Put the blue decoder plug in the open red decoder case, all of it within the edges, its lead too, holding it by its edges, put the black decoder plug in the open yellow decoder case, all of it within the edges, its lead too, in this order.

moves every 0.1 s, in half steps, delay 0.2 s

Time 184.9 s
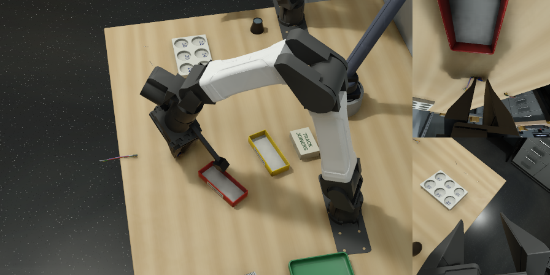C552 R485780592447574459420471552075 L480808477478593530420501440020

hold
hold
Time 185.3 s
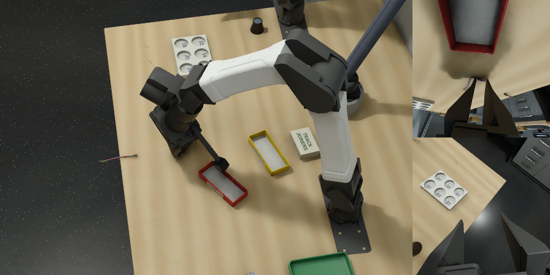C552 R485780592447574459420471552075 L480808477478593530420501440020

hold
hold
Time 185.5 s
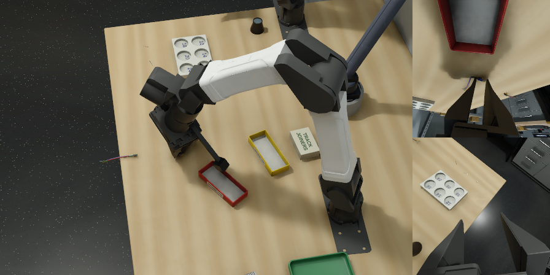C552 R485780592447574459420471552075 L480808477478593530420501440020

hold
hold
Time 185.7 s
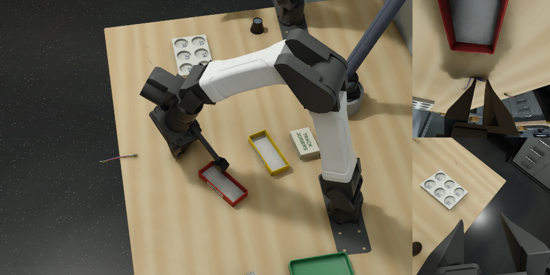C552 R485780592447574459420471552075 L480808477478593530420501440020

hold
hold
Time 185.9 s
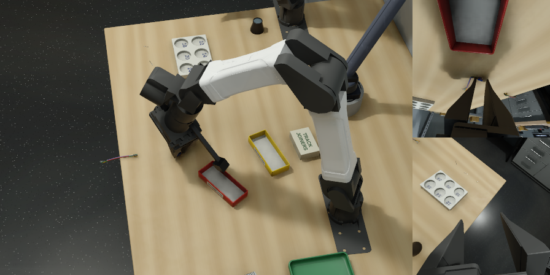C552 R485780592447574459420471552075 L480808477478593530420501440020

hold
hold
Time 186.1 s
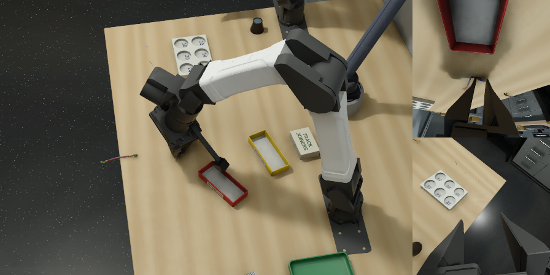C552 R485780592447574459420471552075 L480808477478593530420501440020

hold
hold
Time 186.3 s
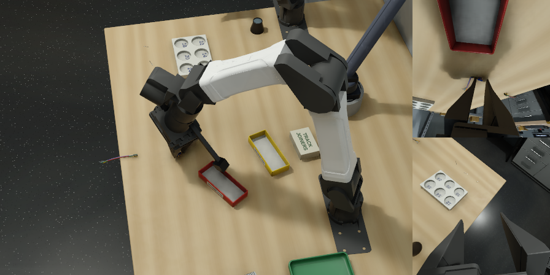C552 R485780592447574459420471552075 L480808477478593530420501440020

hold
hold
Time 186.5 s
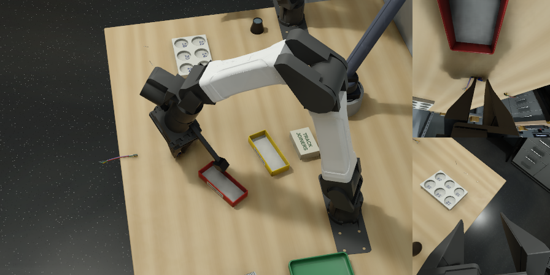C552 R485780592447574459420471552075 L480808477478593530420501440020

hold
hold
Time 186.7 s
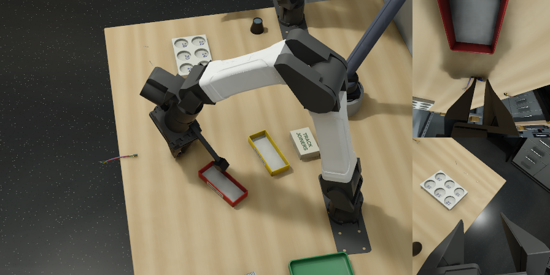C552 R485780592447574459420471552075 L480808477478593530420501440020

hold
hold
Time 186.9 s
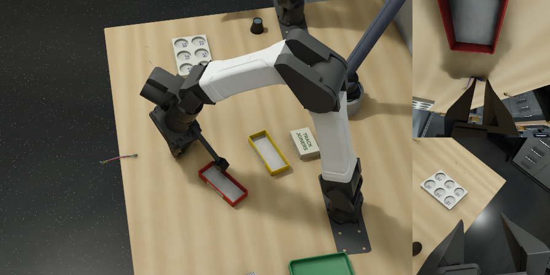C552 R485780592447574459420471552075 L480808477478593530420501440020

L503526498499502498497
hold
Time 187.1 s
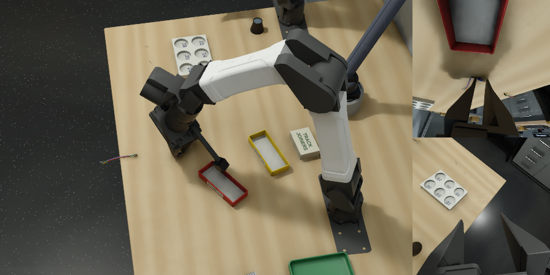C552 R485780592447574459420471552075 L480808477478593530420501440020

L502526496499502498497
hold
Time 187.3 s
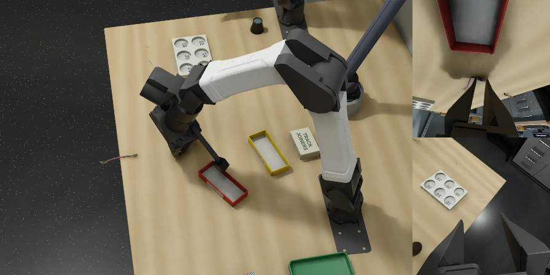C552 R485780592447574459420471552075 L480808477478593531420501440017

L501524494497502499497
hold
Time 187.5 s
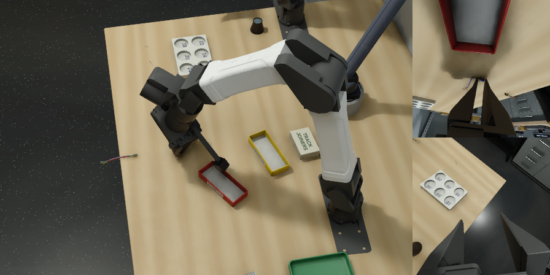C552 R485780592447574459420471552075 L480808477478593531420502440014

L503524493497502499497
hold
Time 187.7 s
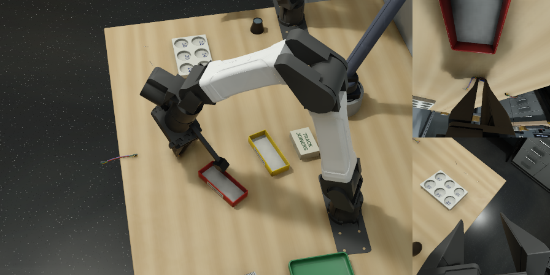C552 R485780592447574459420471552075 L480808477478593531420502440012

L503526493498502497497
hold
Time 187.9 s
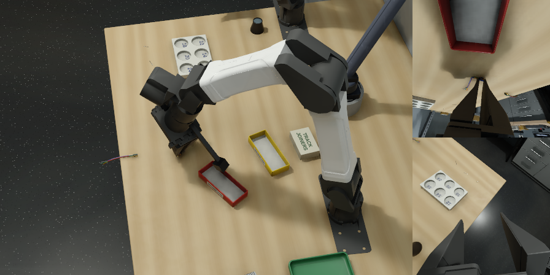C552 R485780592447574459420471552075 L480808477478592531420501440009

hold
hold
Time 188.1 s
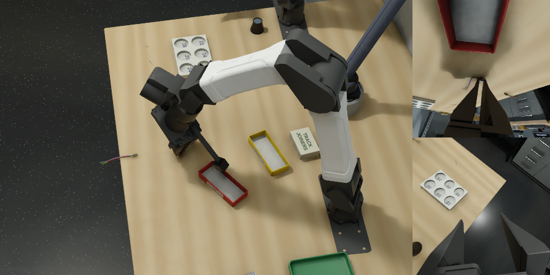C552 R485780592447574459420471552075 L480808477478592531420501440009

L504494495
L504466495496500498500
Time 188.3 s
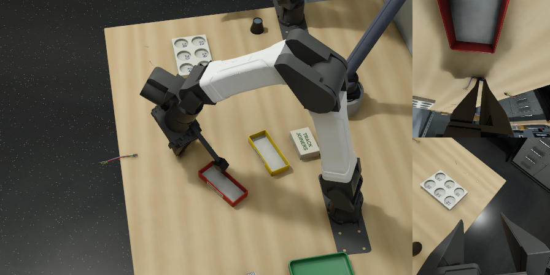C552 R485780592447574459420471552075 L480808477478592531420501440009

L508440490498492497500
L517420482496482493500
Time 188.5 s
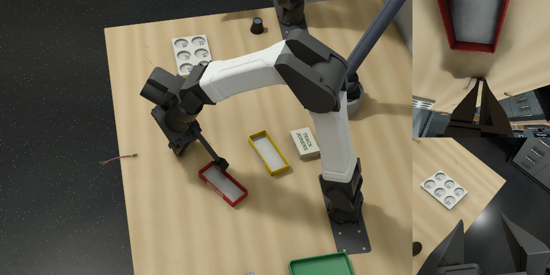C552 R485780592447574459420471552075 L480808477478592531420501440009

L539418464496466493500
L567426445494450490500
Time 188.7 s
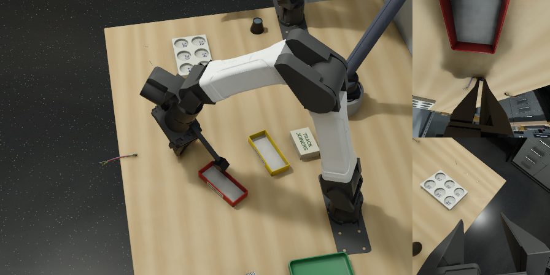C552 R485780592447574459420471552075 L481807477480593530420502440009

L597442417491432489500
L621464395490418487500
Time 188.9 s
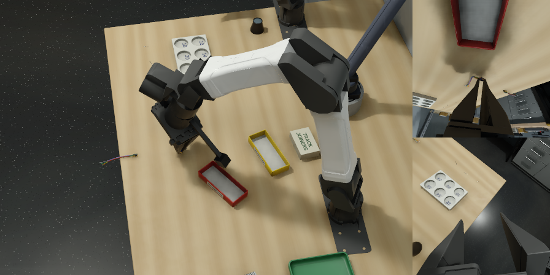C552 R485780592447574459420471552075 L481803476479593530422503438009

L643486377488410484500
L646496375488410484500
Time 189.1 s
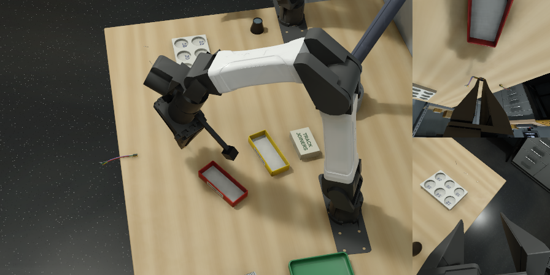C552 R485780592447574459420471552075 L486796472475593527430502428009

L628500388489420490500
L606504409491432496500
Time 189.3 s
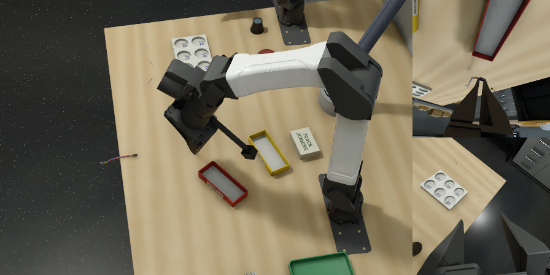C552 R485780592447574459420471552075 L492796467474594522440502420009

L569510436494452501500
L539514460496468505500
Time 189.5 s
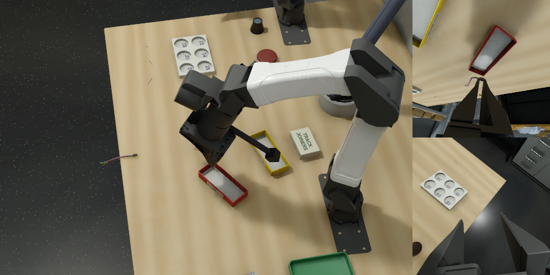C552 R485780592447574459420471552075 L503795457472595514460502409009

L516512476
L503508486499488506500
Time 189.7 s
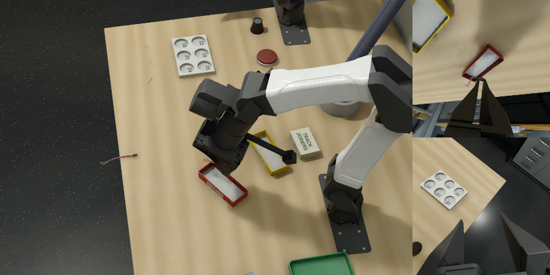C552 R485780592447574459420471552075 L508796453471595510470500405009

hold
hold
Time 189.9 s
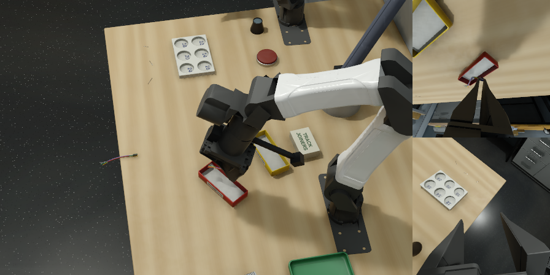C552 R485780592447574459420471552075 L510797451471595508473500404009

hold
hold
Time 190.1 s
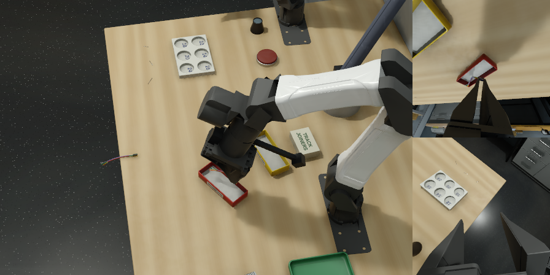C552 R485780592447574459420471552075 L510797451470595508474500404009

L497502495
hold
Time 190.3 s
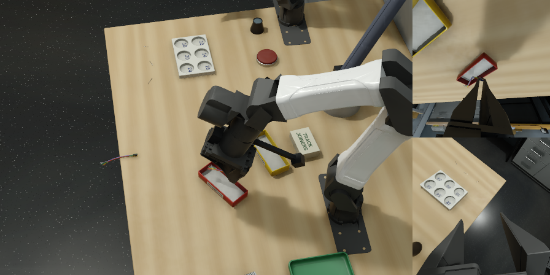C552 R485780592447574459420471552075 L510797451470595508474500403009

hold
L493512497501500502500
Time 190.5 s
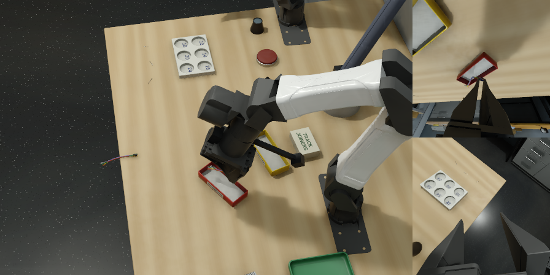C552 R485780592447574459420471552075 L510797451469595508474500403009

L489524497501504502500
L487540498503506501500
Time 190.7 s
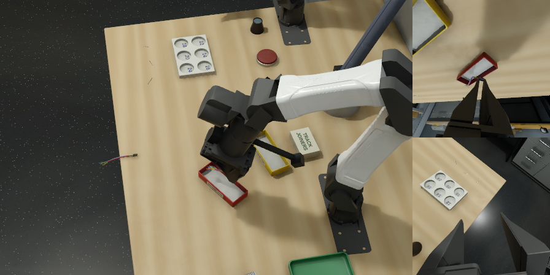C552 R485780592447574459420471552075 L510797451469595508474500403009

L488556496
L495566496
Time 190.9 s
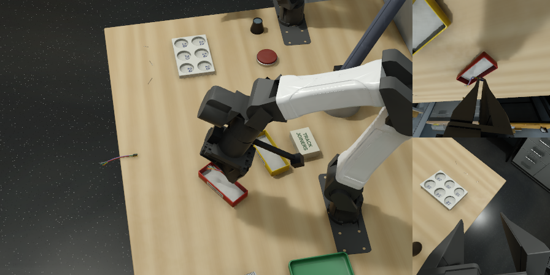C552 R485780592447574459420471552075 L509797451469595508474500403009

L501566494502504499500
L505554497502504499500
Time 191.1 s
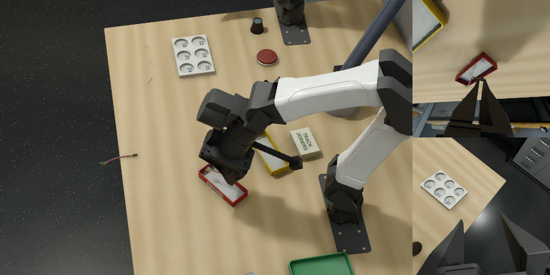C552 R485780592447574459420471552075 L509799451469595508473500404009

L506540499502504499500
hold
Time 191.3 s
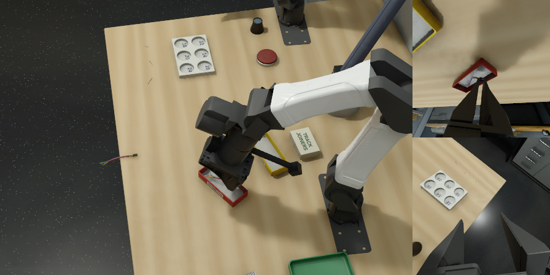C552 R485780592447574459420471552075 L510804450471595508473500404009

hold
L500514500502502499500
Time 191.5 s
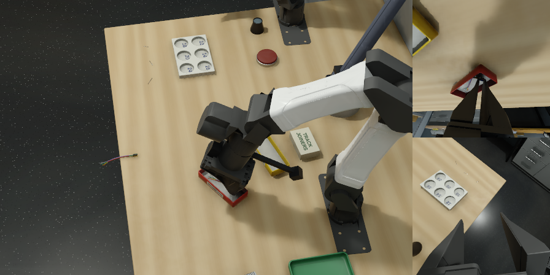C552 R485780592447574459420471552075 L510806450471595508472500404009

hold
hold
